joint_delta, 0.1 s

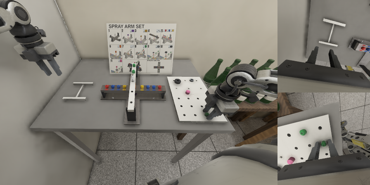R joints 101 107 -116 131 -103 80 -44, 248 -406 15, 0 0 -100, -94 35 0, 28. L joints 100 19 -101 46 102 -92 5, 600 194 148, -1 0 -100, -36 -93 0, 36. Torso joints 459. Base. Head -20 46. Camera 115 -27 418, 65 -24 -72, -34 -94 0

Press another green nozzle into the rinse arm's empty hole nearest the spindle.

R500500500499500500502500
